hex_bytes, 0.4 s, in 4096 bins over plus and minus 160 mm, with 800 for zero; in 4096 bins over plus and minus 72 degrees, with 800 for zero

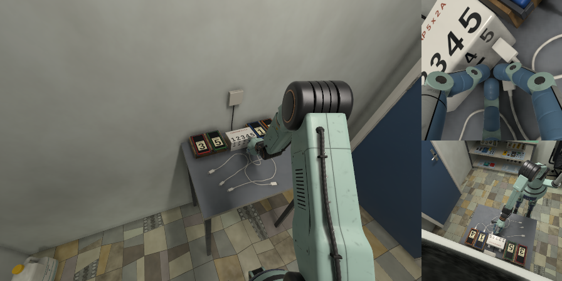R 225 665 641, -6 67 74, 41 69 -59, 6, tips 0 -11 146, 10 5 147, -10 5 146. Base. Camera 713, 0 70 71, 100 0 0

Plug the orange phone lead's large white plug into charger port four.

8087E0820800800800F49800800800800800800800800800800800800
